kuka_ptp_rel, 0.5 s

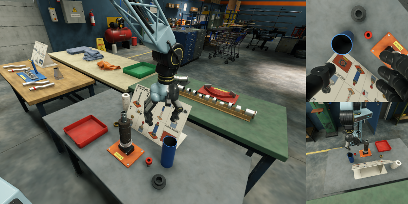R joints 30 29 2 107 -1 44 -141, 612 -303 304, 0 0 -100, -40 92 0, 77, tips 0 -51 176, 30 49 178, 0 49 178, -30 49 178. Torso joints 584. Base. Camera 136 -439 702, 79 30 -54, 38 -92 4

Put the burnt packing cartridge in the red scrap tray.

PTP_REL {A1 -7.12, A2 -8.35, A3 1.36, A4 5.36, A5 -0.18, A6 3.00, A7 8.58}
GRIP(76.9)
SET_middle({middle_x 0.0, middle_y -1.1, middle_z 0.1})
